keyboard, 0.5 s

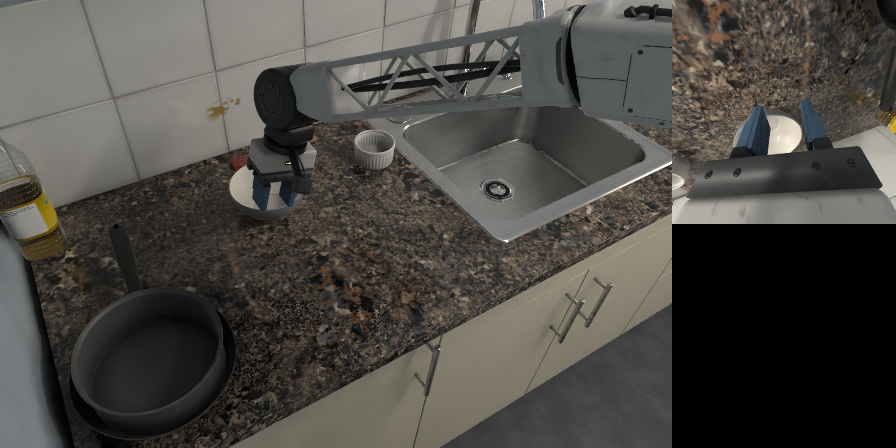R -103 623 688, -23 96 -13, -84 -27 -48, 40. Camera 761, 0 71 71, 100 -1 0

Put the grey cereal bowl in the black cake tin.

> d35 f7 w112 k1 j2
